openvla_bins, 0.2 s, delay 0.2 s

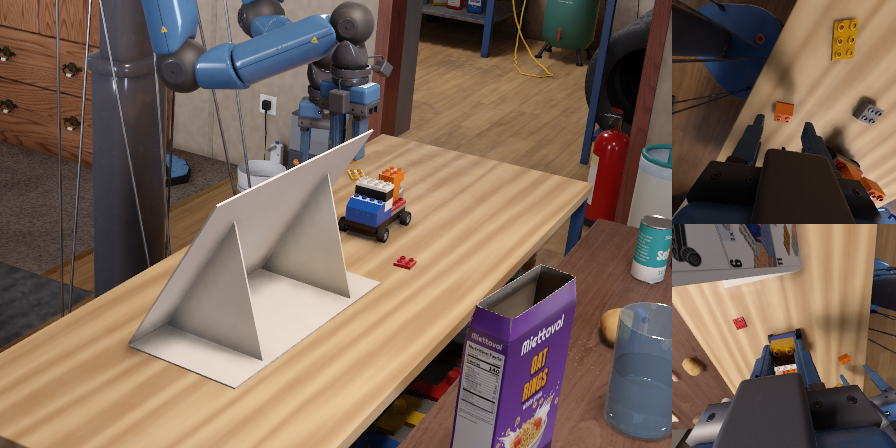R 21 -129 1944, -3 93 38, -85 -22 48, 31. L -30 -126 2198, -7 91 40, 99 11 -8, 54. Base. Camera 1687, 7 -92 -39

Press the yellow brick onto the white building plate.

142 132 148 128 123 131 1 128 128 128 128 128 128 146 128 128 128
